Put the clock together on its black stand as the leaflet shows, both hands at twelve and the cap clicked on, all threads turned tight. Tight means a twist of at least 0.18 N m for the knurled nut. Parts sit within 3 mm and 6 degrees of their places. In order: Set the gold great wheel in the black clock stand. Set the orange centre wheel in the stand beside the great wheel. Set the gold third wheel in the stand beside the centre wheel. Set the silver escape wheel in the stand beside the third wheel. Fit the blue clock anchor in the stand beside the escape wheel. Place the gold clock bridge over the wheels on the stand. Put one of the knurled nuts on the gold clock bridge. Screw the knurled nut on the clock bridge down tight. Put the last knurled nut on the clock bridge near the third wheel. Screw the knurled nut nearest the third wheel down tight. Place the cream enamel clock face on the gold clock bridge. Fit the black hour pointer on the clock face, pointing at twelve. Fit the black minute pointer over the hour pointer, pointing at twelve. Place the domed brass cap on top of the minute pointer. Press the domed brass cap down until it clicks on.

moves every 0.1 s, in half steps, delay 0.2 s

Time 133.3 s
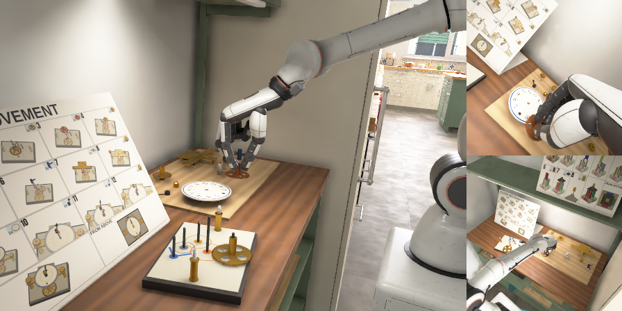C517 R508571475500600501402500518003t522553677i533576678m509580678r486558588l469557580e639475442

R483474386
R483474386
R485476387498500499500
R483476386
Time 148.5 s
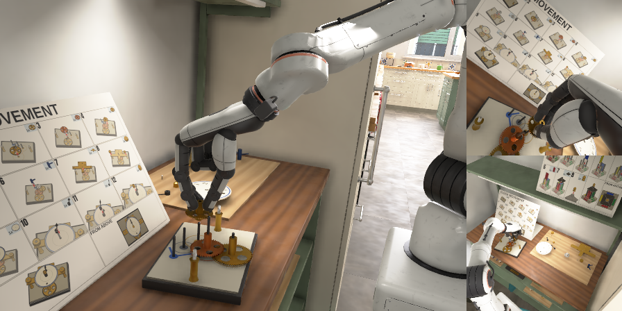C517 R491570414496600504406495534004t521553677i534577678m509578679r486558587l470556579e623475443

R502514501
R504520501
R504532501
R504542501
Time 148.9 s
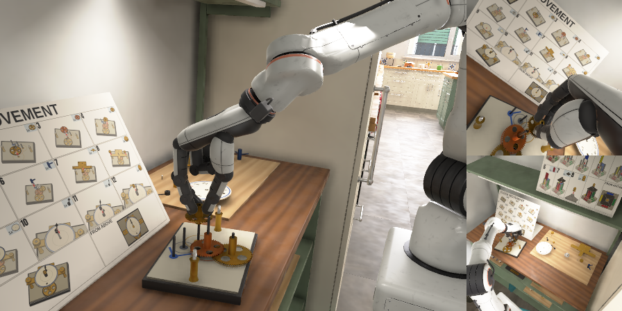C517 R490572414499600503406498534004t521553677i534577678m509578679r486558587l470556579e622475443

R504540501
R504528501
R504514501
R504504501
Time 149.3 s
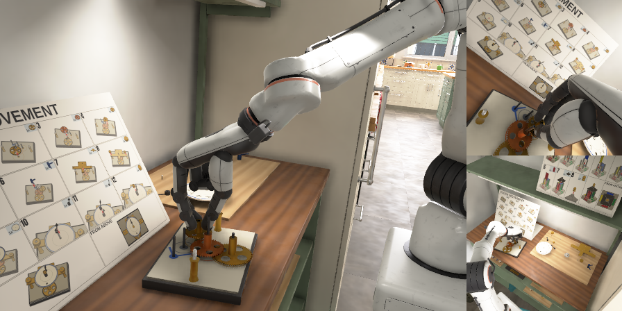C517 R491581414499600503406498534004t521553677i534577678m509578679r486558587l470556579e619476442

hold
hold
Rt500503499i500499500m500498499
Rt501500500i500500501m500499500
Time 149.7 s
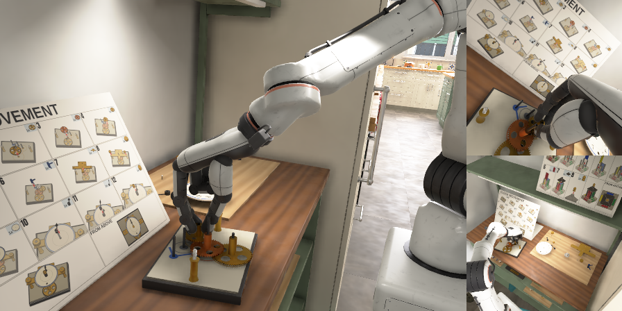C517 R491582414499600503406498534003t521553677i534577678m509578679r486558587l470556579e618476441

Rt500499500i500501500m500501500
Rt500498500i500502500m500502500
Rt499498500i500504500m500503500
Rt500497500i500503500m500503500
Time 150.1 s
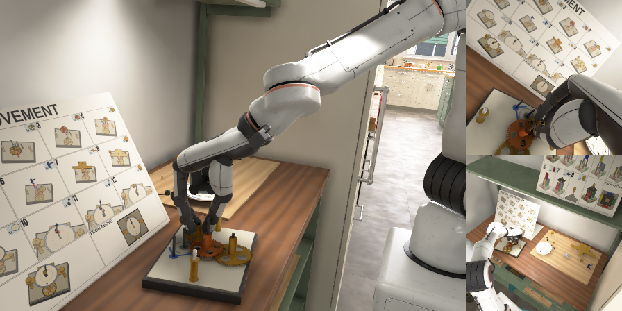C517 R491582414499600503406498534006t522552677i534578678m509579679r486558587l470556579e618476441

Rt500494500i500507500m500507500r500500502l500500502
Rt500496499m500506499r500500503
Rm500504499l500500502
Rr500500503l500500502
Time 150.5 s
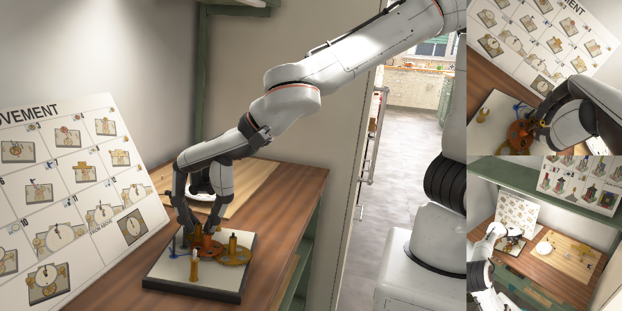C517 R491582414499600503406498534016t521547677i534584678m509585679r486558589l470556580e618476441

Ri499500500r500500503l500500502
Rm500499500r500500503l501500502
hold
Rl501499501
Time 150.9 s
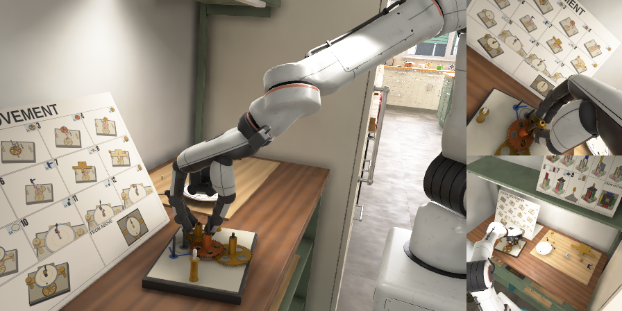C517 R491582414499600503406498534020t521546676i534587678m509587678r486557592l469556583e618476441

hold
hold
R504486501
R504470501
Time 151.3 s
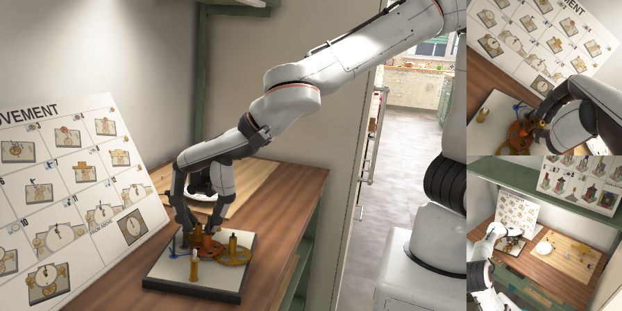C517 R491582414499600503406498534019t521546676i533586678m509586678r486557594l470555584e618476441

R505444504
R504430512t500499500i500501499m500501500
R507434547500506500500
R507458583499510497500i500501500
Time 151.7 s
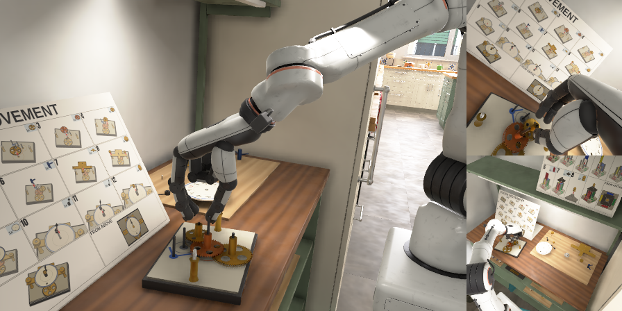C517 R491573414498600503406498534019t521546676i533586678m509586678r486557594l470555584e621475442

R508484609498514499500
R511504620500516500500
R512512627500516500500
R511512627500516500500
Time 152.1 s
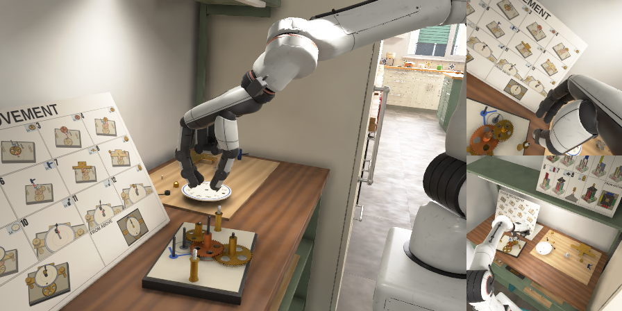C517 R492566432499600502409499541021t521545676i533588678m509587678r486557594l470555584e627475445

R511512627502516501500
R511514627502516501500
R512514629502516501500
R512514627502516501500
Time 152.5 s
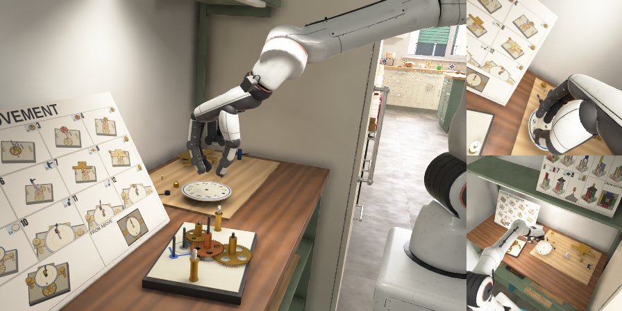C517 R493568459499600500414499551021t521545676i533587678m509587678r486557594l470555584e630475446

R512512627502516501500
R512514629502516501500
R512514629503516499500
R511514627503516499500
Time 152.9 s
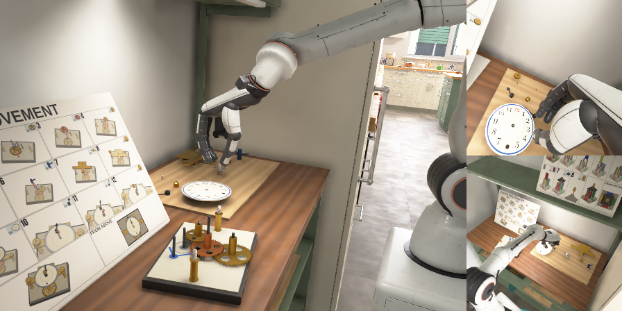C517 R495571486499600500421500561021t521545676i533587678m509587678r486557594l470555584e627475446

R510514611502514501500
R511514595502512501500
R510516563502508501500
R507516534
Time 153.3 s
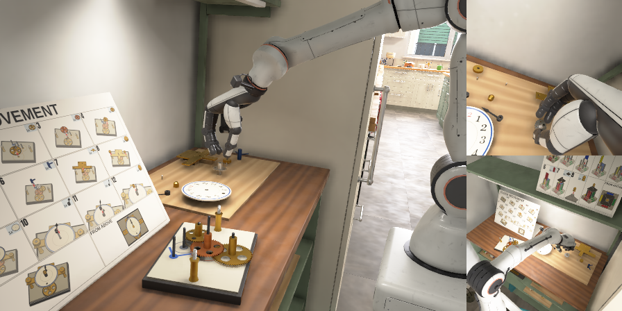C517 R497574511500600499428501569021t521545676i533587678m509587678r486557594l470555584e619476451

R505514515
hold
hold
R503500503500502500500
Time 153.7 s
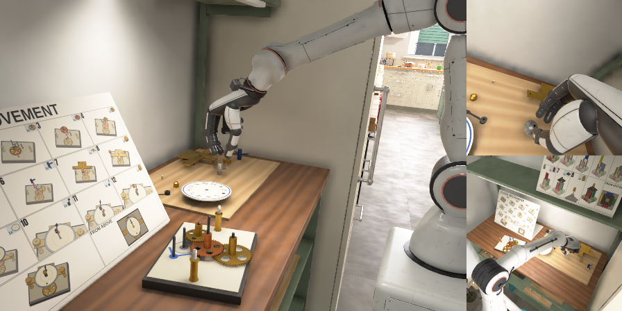C517 R498576518500600499429500571021t521545676i533587678m509587678r486557594l470555584e616476453

R503500503
hold
hold
hold
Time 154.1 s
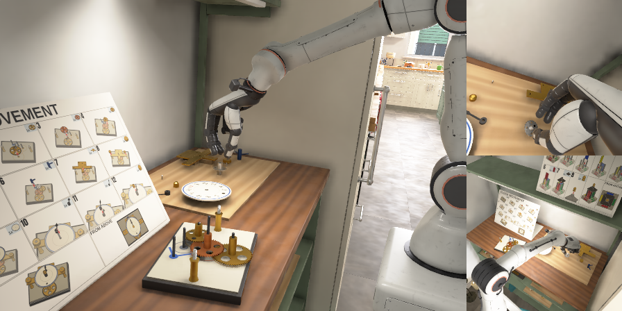C517 R497576517500600500430500571021t521545676i533587678m509587678r486557594l470555584e616476453

R504502501
R502504501
hold
hold
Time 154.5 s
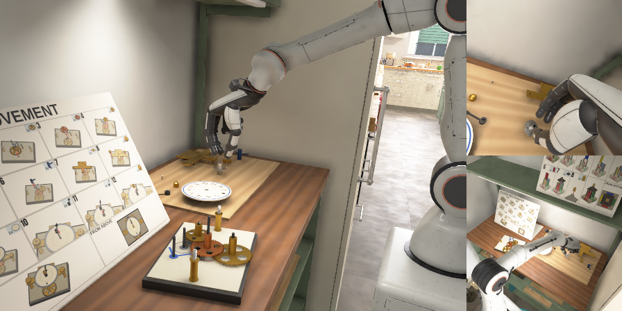C517 R497576517500600500430500571021t521545676i533587678m509587678r486557594l470555584e616476453

hold
R502514501
R500530500
R501538503
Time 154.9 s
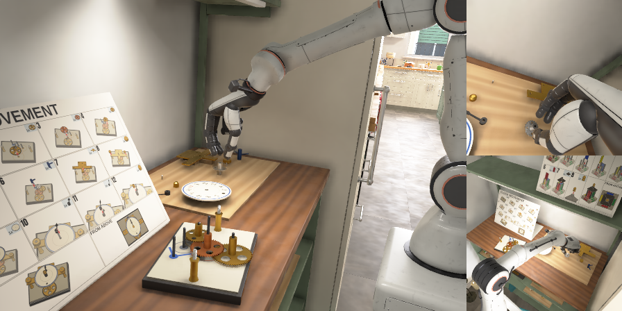C517 R497577517500600500430500571021t521545676i533587678m509587678r486557594l470555584e616476453

R503534503
R506520502
hold
R504498501
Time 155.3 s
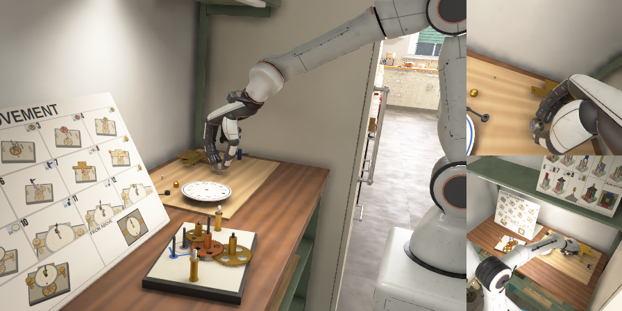C517 R497584517500600500430500571021t521545676i533587678m509587678r486557594l470555584e613477455

Rt500502500i500497500m500497500
Rt500504500i500495500m500495500
Ri500495500m500495500
Rt500504500i500495500m500495500
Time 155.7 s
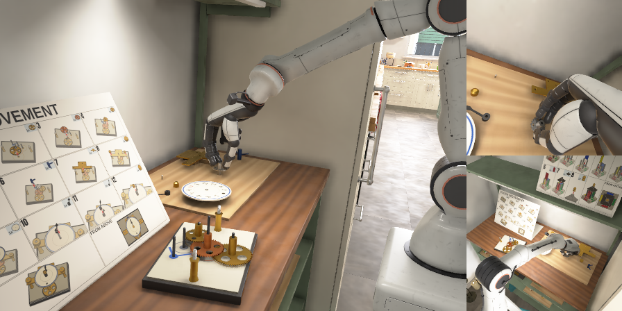C517 R497584517500600500430500571018t521546676i533586678m509586678r486557594l470555584e613477455

Rt500503500i500495500m500495500
Rt500503500i500495500m500495500
Rt500504500i500494500m500495500
Rt500499500i500496500m500499500
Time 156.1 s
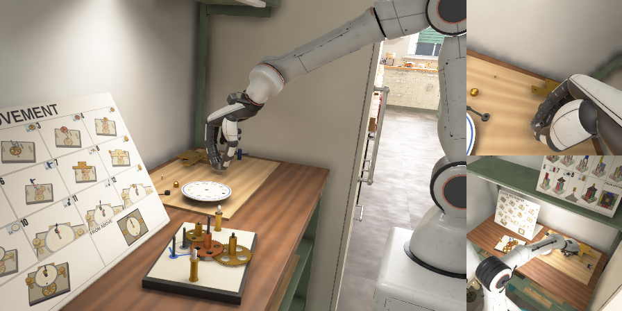C517 R497584517500600500430500571007t522551676i533579678m509579678r486557594l470555584e613477455

Rt500502499i500499499m500499499r500500498l500500499
Rt500503499r500500496l500501497
Rt500506499i500499499m500497499r500500496
Rr500501496l501501497
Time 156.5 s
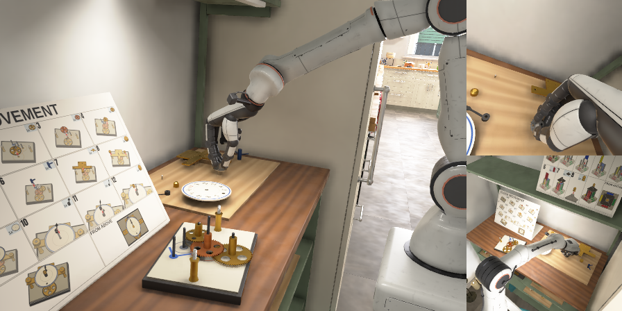C517 R497584517500600500430500571005t521551676i534577678m509577678r486557593l470555584e613477455

Rt500504499
Ri499497499
hold
R504496501
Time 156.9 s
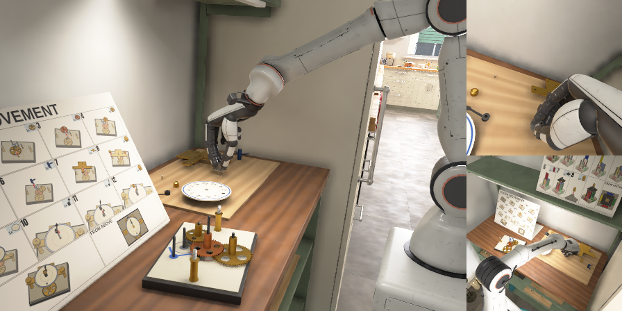C517 R497584517500600500430500571004t522552677i534577678m509577678r486558588l470557580e613477455

R504488501
R504482501
R504480501
R504480501
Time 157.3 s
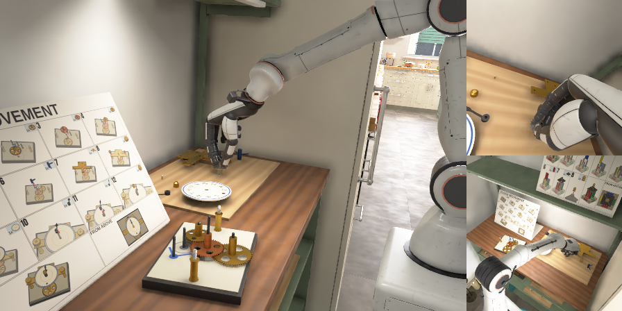C517 R497583517500600500430500571004t522552677i534577678m509577678r486558588l470557580e613477455

R503480503
R505488504
R503494503
hold
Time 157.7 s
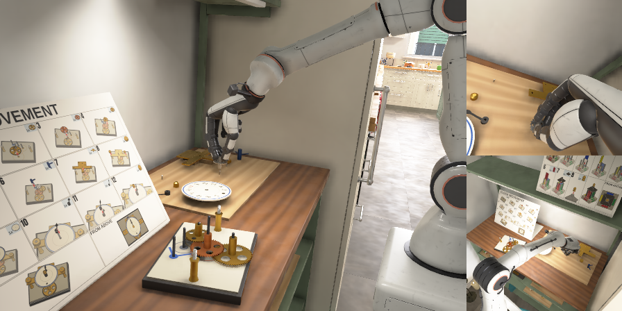C517 R497579517500600500430500571004t522552677i534577678m509577678r486558588l470557580e615477454

hold
R505492493
R503482480
R499480449
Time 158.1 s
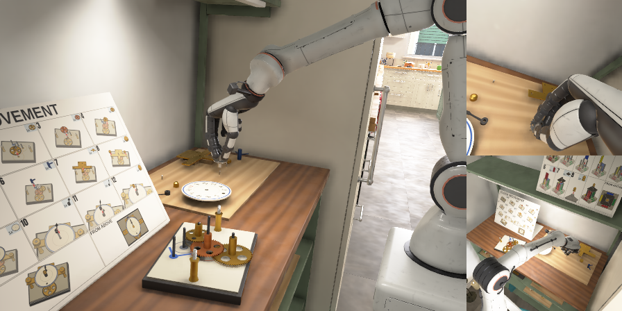C517 R497578517500600500430500571004t522552677i534577678m509577678r486558588l470557580e615477454

R494486415501498498500
R490488389
R490488378
R488488371
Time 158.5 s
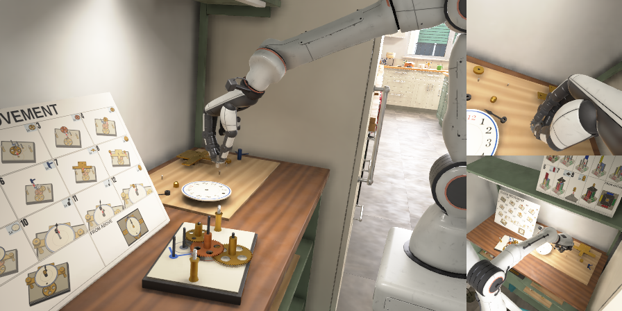C517 R495574503500600501430500571004t522552677i534577678m509577678r486558588l470557580e618476450

R488490373
R488490371
R488488371
R488488371499498497500
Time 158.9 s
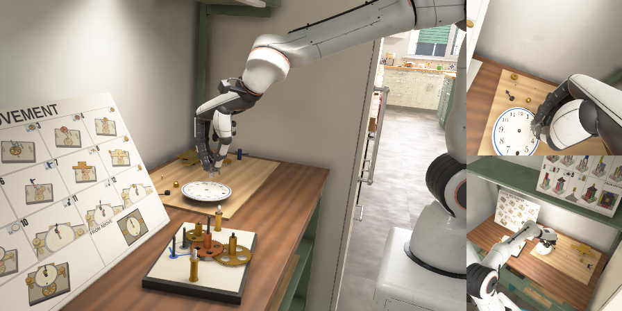C517 R492572475500600502430499571004t522552677i534576678m509577678r486558588l470557580e622475447

R489488369
R489488369
R487488368
R489490369
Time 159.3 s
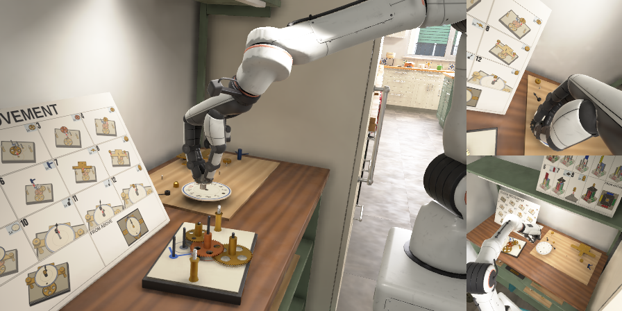C517 R489569447500600503429498571004t522552677i534576678m509577678r486558588l470557580e620475444

R489490369
R490496384
R492508402
R495520435
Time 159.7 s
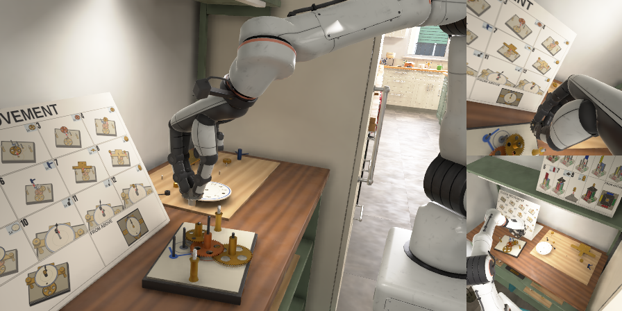C517 R485566419500600503429498571004t522552677i534576678m509577678r486558588l470557580e612477439

R500524470
R502516494498500499500
hold
R504502501
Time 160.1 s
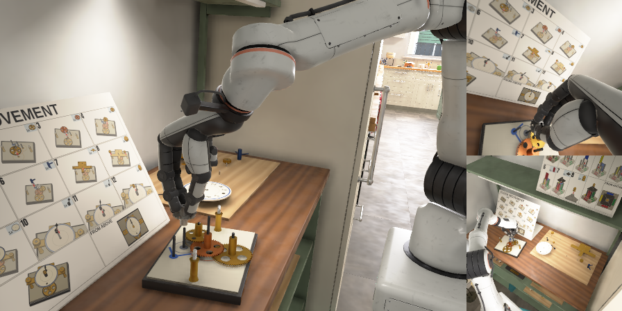C517 R484570407501600503429499570004t522552677i534576678m509577678r486558588l470557580e606479433

hold
hold
hold
R506498502
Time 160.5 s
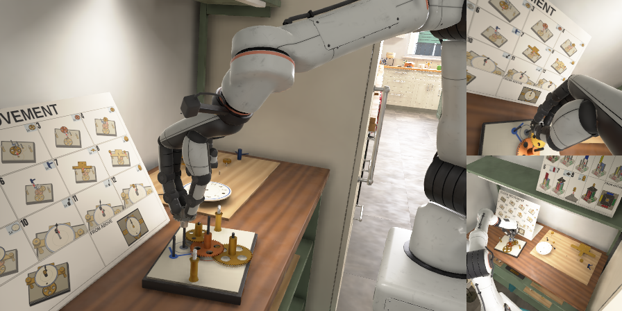C517 R484570408501600502429499571004t521552677i534576678m509577678r486558588l470557580e606479434

hold
hold
hold
R504502501
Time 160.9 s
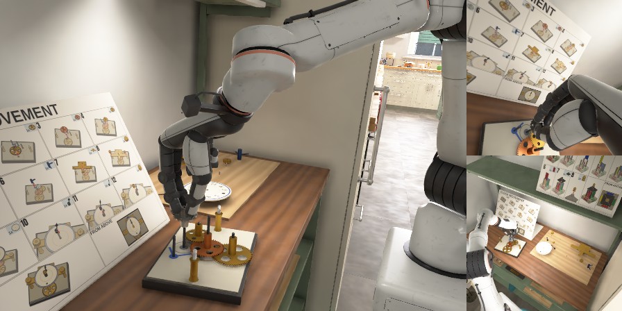C517 R484570407501600502429499571004t521552677i534576678m509577678r486558588l470557580e606479434

R503506503502500501500
R503512503
R504518501
R504532501
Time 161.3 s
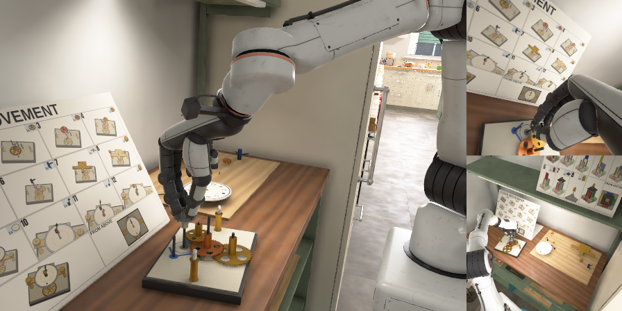C517 R484571408501600503429499571004t521552677i534576678m509577678r486558588l470557580e606479433

R504542501500500500500
R504540501
R504528501
R504514501
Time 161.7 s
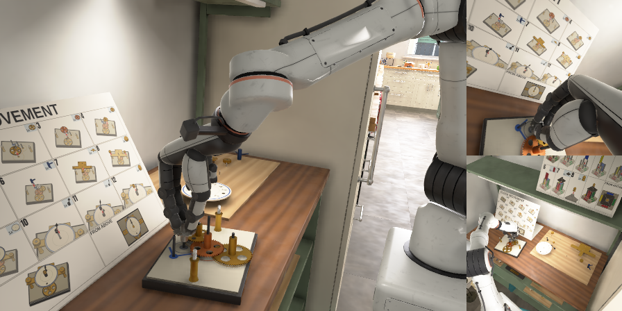C517 R484579408502600503429499571004t521552677i534576678m509577678r486558588l470557580e604480432

hold
hold
Rt501503499i500499500l500500499
Rt500501500m500499500l500500499
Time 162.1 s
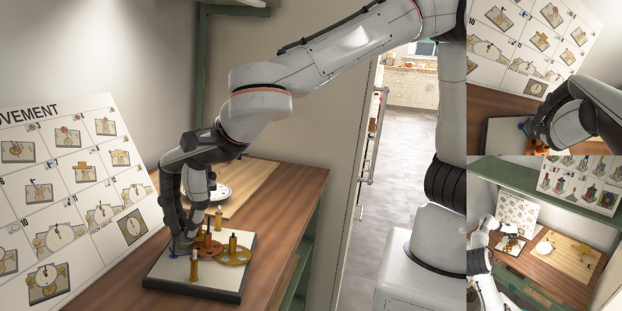C517 R484581408501600503429499571004t521552677i534576678m509577678r486558588l470557580e603480432

Rt500499500i500501500m500501500l500500501
Rt500499500m500502500l500500501
Rt500498500i500502500m500502500
Rt500497500i500503500m500503500
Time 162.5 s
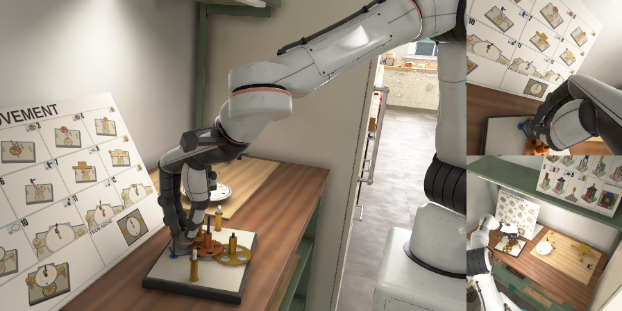C517 R484581408501600503429499571006t522551677i534577678m509578678r486558588l470557580e603480432

Rt500494500i500508500m500507500r500500501
Rt500496500m500507500r500500503l501500502
R504500501t500499500
Ri500502500r500500503l500500502
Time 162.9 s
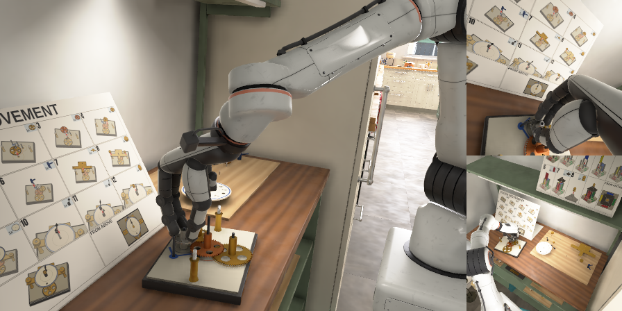C517 R484581408501600503429499571016t521546677i534583678m509583678r486558589l469557580e603480432

Rr500499502l500499502
Rr500499502
Rr500499502l501499502
hold
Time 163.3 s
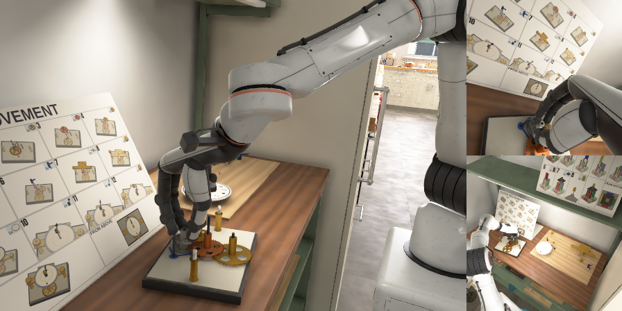C517 R484581408501600503429499571019t521546677i534586678m509586678r486558592l469556583e603480432

hold
R503488503
R506474508t500499500i500501500m500501500
R509458529500496500500
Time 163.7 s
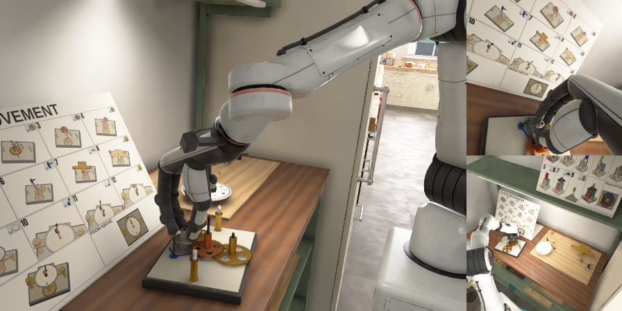C517 R484581408502600503429499571019t521546677i534586678m509586678r486557594l470555585e603480432

R513452553500494500500
R518466587498492499500
R522488612498488499500
R526500624499486502500
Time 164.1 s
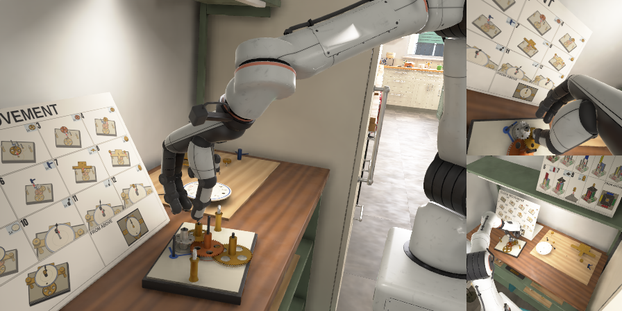C517 R485573416501600503427499568021t521545677i534587678m509587678r486557594l470555585e608478436

R527502622501488503500
R528502624501488503500
R525502621500488500500
R526500626500488500500
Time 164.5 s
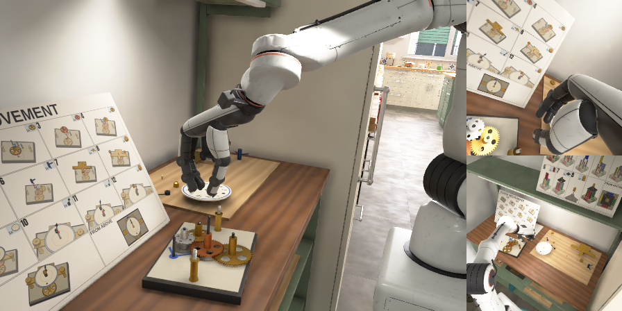C517 R491573442501600502420500561021t521545677i534587678m509587678r486557594l470555585e620475444

R525502623501490503500
R528502624501490503500
R527502622502488501500
R526502624502488501500
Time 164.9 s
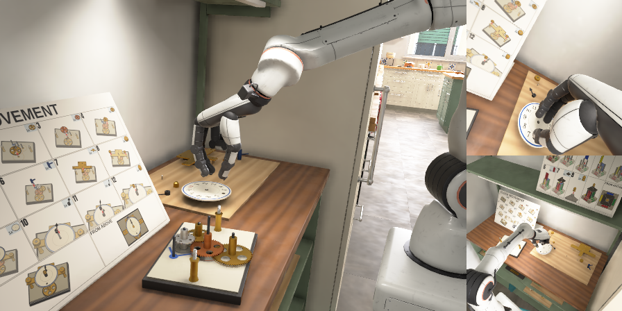C517 R495573468501600501415500553021t521545677i534587678m509587678r486557594l470555585e628475446

R528502626502488501500
R528502626502488501500
R528502624502488501500
R528504624502488501500
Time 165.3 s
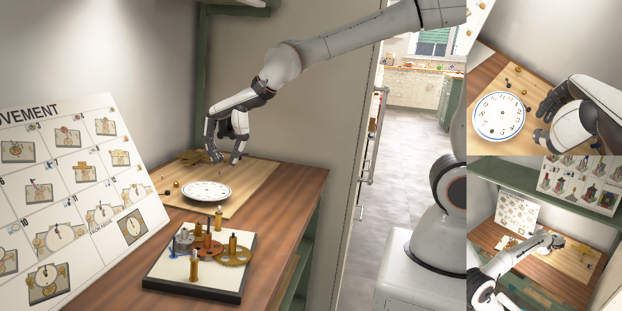C517 R500573494500600500410500545021t521545677i534587678m509587678r486557594l470555585e628475447

R528504626502488501500
R528506624500486500500
R528506624500486500500
R528504624502488501500
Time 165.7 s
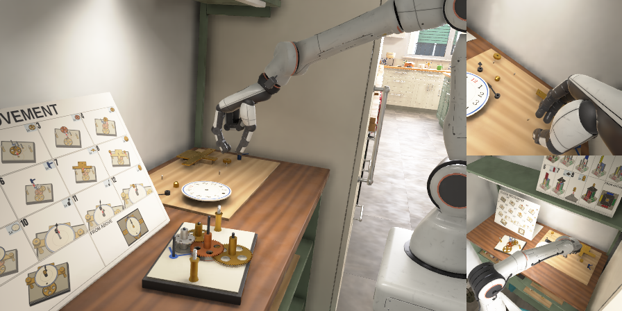C517 R505573521500600500407500536021t521545677i534587678m509587678r486557594l470555585e621476453

R528504618502488501500
R525504609502490501500
R521508590500492500500
R515512558500494500500
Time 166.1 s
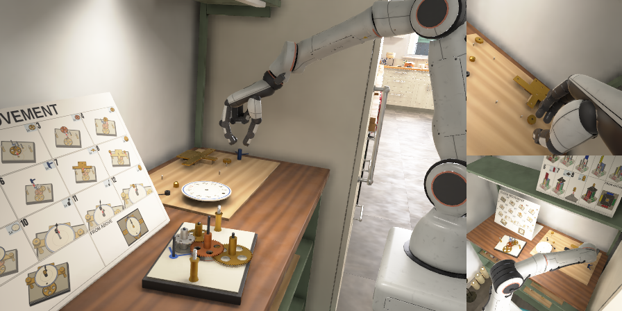C517 R510574547500600499403500526021t521545677i534587678m509587678r486557594l470555585e613479466

R510516533
R505510515
R503504503
hold
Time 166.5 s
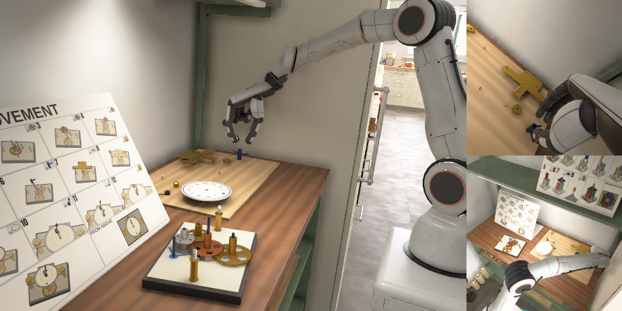C517 R512576558500600499403500523021t521545677i534587678m509587678r486557594l470555585e608483476

hold
hold
hold
R504502499
